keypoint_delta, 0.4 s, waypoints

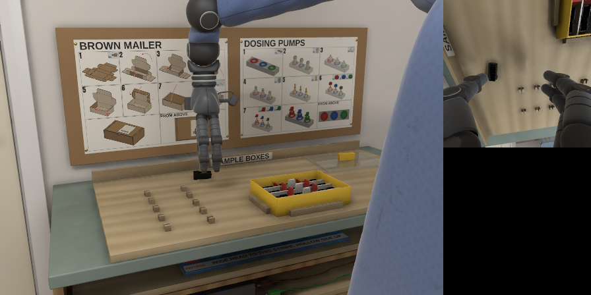R -43 275 977, 0 100 -7, 18 -7 -98, 111, tips 0 -71 177, 15 62 178, -15 63 178. Base. Camera 364, 0 25 97, 100 1 0

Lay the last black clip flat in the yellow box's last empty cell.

R495499523508496475492505534t500514500i500481495m500481496 B500500500
